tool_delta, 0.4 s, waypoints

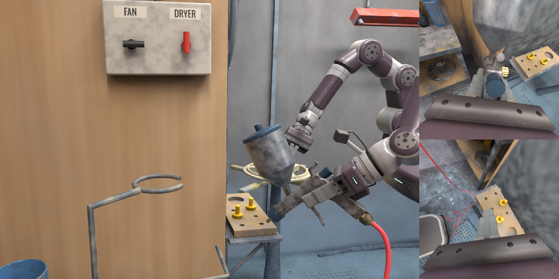R 257 287 1057, -49 75 -44, -87 -44 21, 0. L 228 266 689, -74 60 30, 39 3 92, 27. Base. Camera 473, 0 19 98, 100 0 0

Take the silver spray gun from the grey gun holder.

R500500499500500500501 L471581483479484510473 B500500500
